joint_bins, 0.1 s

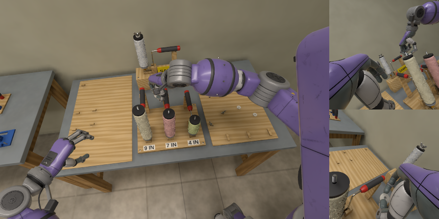R joints 101 16 -68 83 46 -81 61, 620 22 298, 1 13 -99, 100 4 1, 8, tips 18 30 107, 18 61 108, 7 44 68, -10 41 60. L joints 54 55 -5 78 115 -71 -53, 550 335 312, 27 -53 -81, -58 58 -57, 51, tips 15 -14 124, 24 -80 125, 6 -79 125, -10 -40 66. Torso joints 448. Base. Camera 212 189 861, 49 -24 -84, -51 -86 -6

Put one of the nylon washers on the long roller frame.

132 118 129 124 128 123 131 12 128 128 128 128 128 128 128 128 128 128 128 128 128 128 128 128 128 128 128 135 128 128 128 128 128 128 128 128 128 128 128 128 128 128 128 128
